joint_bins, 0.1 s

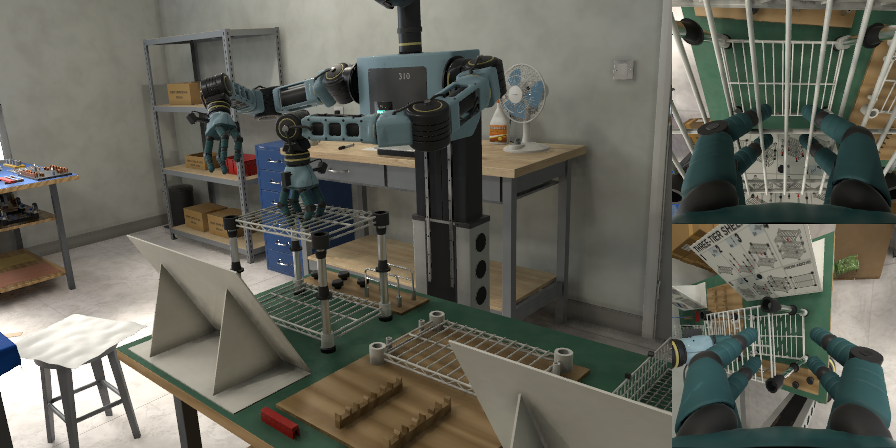R joints 48 71 -38 110 95 -72 127, 507 -258 376, 34 47 -82, -1 -87 -50, 53, tips 19 -35 131, 19 35 131, -19 35 131, -19 -35 131. L joints 74 12 -81 81 73 -94 -21, 480 -3 251, 0 2 -100, -3 100 2, 30, tips 18 26 130, 19 -20 129, -19 -20 130, -19 26 130. Torso joints 829. Base. Camera 1423 1076 627, -67 -69 -26, -70 71 -7

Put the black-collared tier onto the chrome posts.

128 128 128 128 128 128 128 122 128 128 128 128 128 128 128 128 128 128 128 128 127 128 128 128 127 129 128 35 128 128 128 128 128 128 128 128 128 128 128 128 128 128 128 128
